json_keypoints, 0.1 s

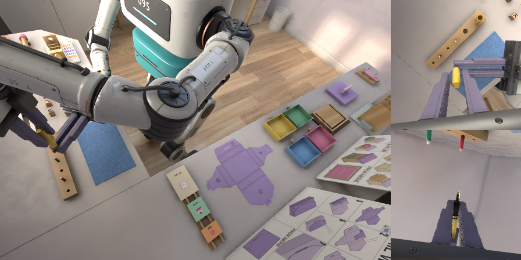R 521 79 146, 85 53 5, -53 85 1, 11. L 527 83 216, -1 0 -100, -75 -66 1, 24. Base. Camera 482 453 661, -47 -26 -84, -68 71 16
{"right": {"points": [419.2, 15.7, 139.6, 529.0, 66.1, 146.0, 512.7, 92.2, 146.3]}, "left": {"points": [528.2, 83.7, 336.1, 510.6, 68.7, 216.3, 544.0, 97.8, 215.9]}, "base": [0.0, 0.0, 0.000]}

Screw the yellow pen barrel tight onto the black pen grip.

{"right": {"points": [418.7, 15.7, 138.2, 525.9, 70.2, 144.4, 514.8, 88.0, 144.7]}, "left": {"points": [528.3, 83.9, 335.2, 509.6, 66.5, 215.4, 545.2, 100.3, 215.0]}, "base": [0.1, 0.0, 0.000]}
